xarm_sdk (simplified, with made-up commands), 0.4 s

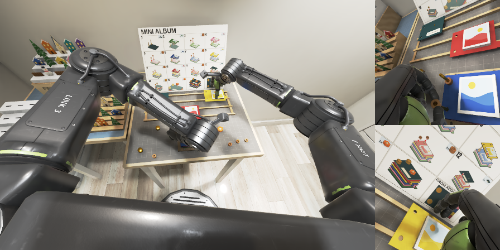R 647 -90 47, 2 0 -100, 99 14 2, 68, tips 15 5 125, 24 88 126, 6 89 125, -10 40 66, -21 39 59. L 346 42 55, 0 -1 -100, -74 -67 0, 3, tips 18 -34 106, 19 -58 107, 7 -45 63, -10 -43 56, -22 -42 51. Base. Head 5 57. Camera 94 5 547, 55 5 -84, 9 -100 0
right.set_servo_cartesian([647.3, -90.3, 47.3, 178.9, 0.3, 98.2])
right.set_gripper_position(603)
right.move_thumb(14.8, 5.2, 124.6)
right.move_index(23.5, 88.1, 125.6)
right.move_middle(6.3, 88.6, 125.3)
right.move_ring(-9.7, 39.7, 66.2)
right.move_little(-21.4, 38.7, 59.2)
left.set_servo_cartesian([345.6, 41.9, 55.5, 179.8, -0.3, -47.7])
left.set_gripper_position(23)
left.move_thumb(17.5, -34.0, 105.5)
left.move_index(18.6, -58.1, 107.4)
left.move_middle(6.6, -45.2, 63.1)
left.move_ring(-9.7, -43.0, 56.3)
left.move_little(-21.7, -41.8, 51.2)
base.move(0.0, 0.0, 0.0)
head.move(4.9, 56.6)

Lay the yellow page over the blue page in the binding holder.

right.set_servo_cartesian([647.5, -90.0, 31.5, 179.0, 0.2, 97.6])
right.move_thumb(15.0, 4.9, 124.6)
right.move_index(23.6, 87.9, 125.6)
right.move_middle(6.3, 89.0, 125.3)
right.move_ring(-9.8, 39.6, 66.2)
right.move_little(-20.9, 38.8, 58.6)
left.set_servo_cartesian([345.1, 42.6, 28.3, 179.8, -0.3, -47.8])
left.set_gripper_position(0)
left.move_thumb(18.0, -38.7, 103.4)
left.move_index(19.6, -52.3, 104.7)
left.move_middle(6.6, -44.8, 63.5)
left.move_ring(-9.8, -43.0, 56.5)
left.move_little(-21.4, -41.8, 51.2)
base.move(0.0, -0.1, 0.0)
